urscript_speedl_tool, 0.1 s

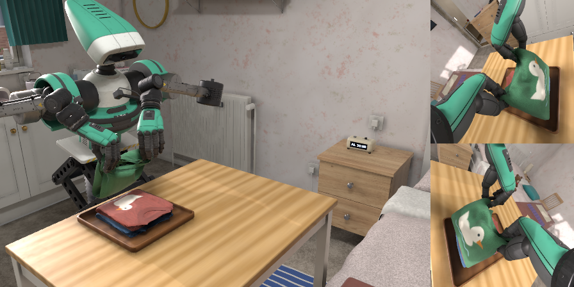R -309 422 1018, 0 100 0, 100 0 3, 0, tips 16 38 124, 22 55 127, 4 48 125, -12 47 122, -28 49 109. L -217 425 1110, -1 100 0, -6 0 100, 2, tips 16 -38 125, 22 -56 127, 5 -54 127, -12 -47 122, -28 -49 109. Base. Camera 604, -1 33 94, 100 2 0

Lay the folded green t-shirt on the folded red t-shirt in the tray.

speedl(in_tool([-0.014, 0.004, 0.073, 0.00, 0.00, 0.00]), a=5) # right
rq_move(255) # right
set_thumb([0.000, 0.000, 0.000]) # right
set_index([0.000, 0.000, 0.000]) # right
set_middle([0.000, 0.000, 0.000]) # right
set_ring([0.000, 0.000, 0.000]) # right
set_little([0.000, 0.000, 0.000]) # right
speedl(in_tool([-0.018, -0.003, 0.076, 0.00, 0.00, 0.00]), a=5) # left
rq_move(255) # left
set_thumb([0.000, 0.000, 0.000]) # left
set_index([0.000, 0.000, 0.000]) # left
set_middle([0.000, 0.000, 0.000]) # left
set_ring([0.000, 0.000, 0.000]) # left
set_little([0.000, 0.000, 0.000]) # left
set_base([0.000, 0.000, 0.00])
